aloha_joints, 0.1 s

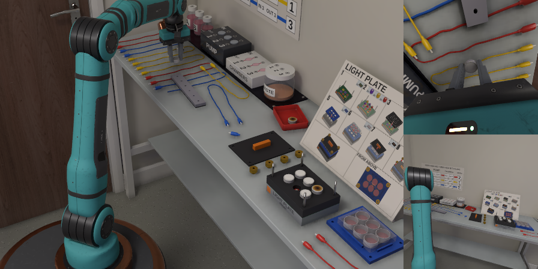R joints -46 12 93 0 75 -46, 557 509 43, 0 0 -100, -100 -2 0, 28. Base. Camera -118 -1504 1110, 30 77 -56, 93 -37 -2
[-0.797, 0.204, 1.619, 0.001, 1.316, -0.797, 0.26, 0.000, 0.000, 0.000]

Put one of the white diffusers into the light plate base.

[-0.749, 0.148, 1.642, 0.001, 1.350, -0.846, 0.00, 0.000, 0.000, 0.000]
